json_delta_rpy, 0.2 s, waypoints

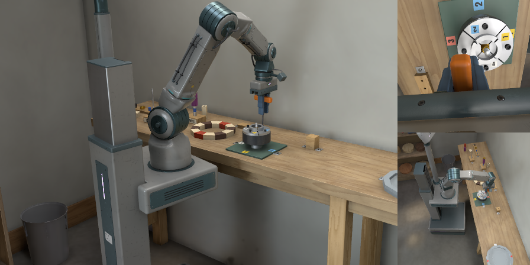R 462 -48 143, -1 1 -100, -99 -16 1, 17. Base. Camera -892 -1448 720, 57 76 -32, 79 -61 -4

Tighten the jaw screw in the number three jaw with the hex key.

{"arm": {"position": {"x": -1.4, "y": 0.3, "z": -0.1}, "rotation": {"roll": -0.4, "pitch": 0.3, "yaw": -33.6}, "grip": 0.00}}
